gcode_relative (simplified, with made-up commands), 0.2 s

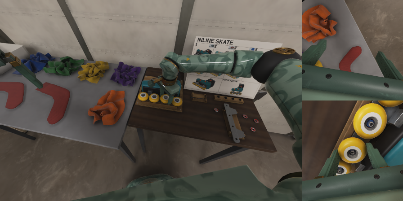R 505 -148 863, 0 0 -100, 92 38 0, 59. L 398 320 1108, 0 0 -100, -45 89 0, 110. Base. Camera 160 -12 1316, 60 -10 -80, -16 -99 0

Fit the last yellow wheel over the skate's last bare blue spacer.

T1 G91 G1 X-0.7 Y-0.2 Z-8.3 A0.0 B0.0 C0.0 S48.8
